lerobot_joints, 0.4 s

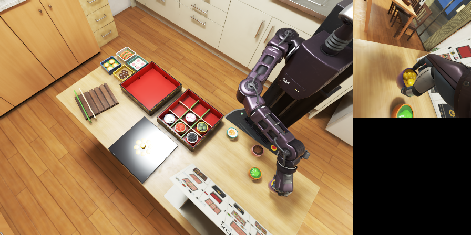R joints 82 -14 -88 72 63 -59 33, 446 289 87, 0 0 -100, 52 85 0, 32, tips 13 8 105, 13 69 106, 5 37 53, -8 35 47, -18 35 43. Torso joints 591. Base. Camera 856 144 879, -27 -38 -89, -84 55 2
{"j1.pos": 82.2, "j2.pos": -14.1, "j3.pos": -88.0, "j4.pos": 72.3, "j5.pos": 62.8, "j6.pos": -59.1, "j7.pos": 32.8, "grip.pos": 40, "thumb_x.pos": 12.6, "thumb_y.pos": 8.3, "thumb_z.pos": 104.6, "index_x.pos": 12.7, "index_y.pos": 69.0, "index_z.pos": 105.7, "middle_x.pos": 5.2, "middle_y.pos": 37.4, "middle_z.pos": 53.1, "ring_x.pos": -8.5, "ring_y.pos": 35.0, "ring_z.pos": 47.1, "little_x.pos": -18.2, "little_y.pos": 34.7, "little_z.pos": 42.6, "t1.pos": 590.9, "forward.pos": 0.0, "left.pos": 0.0, "turn_left.pos": 0.0}

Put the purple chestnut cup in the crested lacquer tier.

{"j1.pos": 87.9, "j2.pos": -0.1, "j3.pos": -85.6, "j4.pos": 86.7, "j5.pos": 69.1, "j6.pos": -62.0, "j7.pos": 32.2, "grip.pos": 21, "thumb_x.pos": 13.4, "thumb_y.pos": 21.2, "thumb_z.pos": 103.6, "index_x.pos": 13.6, "index_y.pos": 56.6, "index_z.pos": 104.7, "middle_x.pos": 5.2, "middle_y.pos": 37.4, "middle_z.pos": 53.0, "ring_x.pos": -8.8, "ring_y.pos": 34.3, "ring_z.pos": 47.9, "little_x.pos": -17.8, "little_y.pos": 34.8, "little_z.pos": 42.4, "t1.pos": 591.2, "forward.pos": 0.0, "left.pos": 0.0, "turn_left.pos": 0.0}
